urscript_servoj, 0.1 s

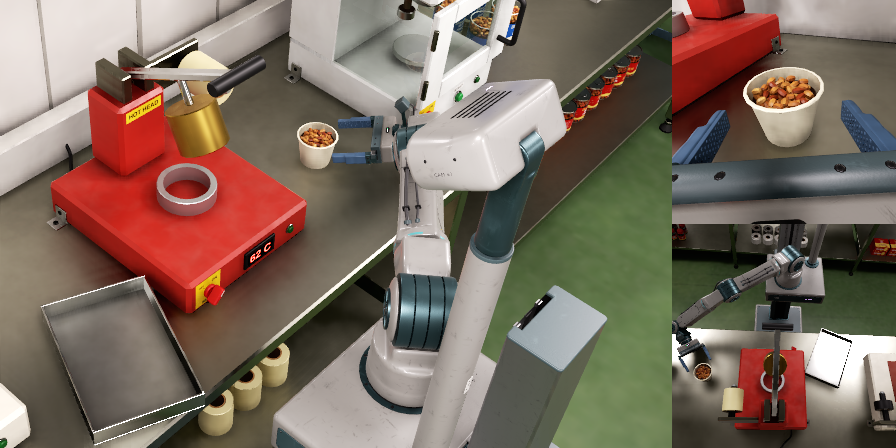R joints 51 84 -22 48 98 94 50, 579 -459 66, 81 54 -23, 56 -83 -1, 110. Torso joints 615. Camera -398 957 1500, 40 -59 -70, -76 -64 10
servoj([0.8892, 1.4681, -0.3843, 0.8428, 1.7112, 1.6322, 0.8680])
rq_move(0)
set_torso([0.615])

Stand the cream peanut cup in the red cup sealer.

servoj([0.8424, 1.4815, -0.3929, 0.8376, 1.7502, 1.5996, 0.8739])
set_torso([0.613])
